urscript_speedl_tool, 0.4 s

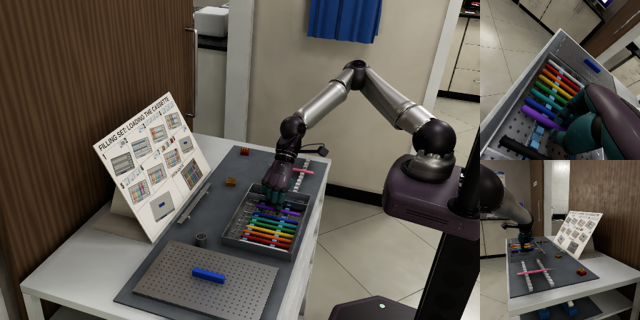R 149 745 1072, -5 99 -9, -34 -10 -94, 0, tips 15 36 124, 16 56 126, 7 45 63, -10 42 56, -22 42 51. Base. Camera 1646, 2 48 88, 100 -5 0

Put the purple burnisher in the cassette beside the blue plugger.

speedl(in_tool([-0.002, -0.001, 0.008, 0.00, 0.00, 0.00]), a=5)
rq_move(255)
set_thumb([0.001, -0.002, 0.001])
set_index([0.000, 0.002, 0.001])
set_middle([0.000, 0.000, 0.000])
set_ring([0.001, 0.003, -0.002])
set_little([0.000, 0.000, 0.000])
set_base([0.000, 0.000, 0.000])
